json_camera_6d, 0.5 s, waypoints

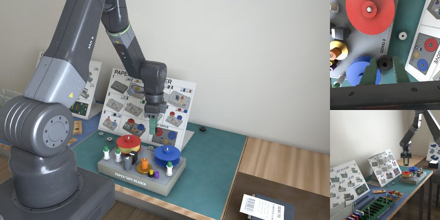R -44 72 1018, -4 90 43, 16 -42 89, 29. Base. Camera 1389, 4 -90 -43
{"arm": {"position": [-0.044, 0.072, 1.018], "rotation": [-0.987, -0.101, 0.128, 0.159, -0.422, 0.893], "gripper": 0.029}, "base": [0.000, 0.000, 0.000]}

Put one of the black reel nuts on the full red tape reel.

{"arm": {"position": [-0.109, 0.074, 1.015], "rotation": [-0.750, 0.254, -0.611, -0.660, -0.349, 0.665], "gripper": 0.000}, "base": [0.000, 0.000, 0.000]}
